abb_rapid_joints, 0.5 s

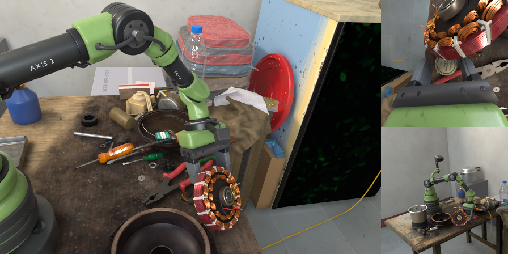R joints 19 70 71 -56 58 -70, 338 -208 43, -21 -45 -87, -91 42 0, 61. Camera -67 -388 455, 71 42 -56, 55 -83 7
MoveAbsJ [18.7,70.5,70.8,-56.0,58.3,-69.6], vmax, fine, tool0;
g_MoveTo 61.1;

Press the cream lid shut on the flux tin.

MoveAbsJ [18.6,70.5,70.5,-55.9,58.7,-69.9], vmax, fine, tool0;
g_MoveTo 24.2;
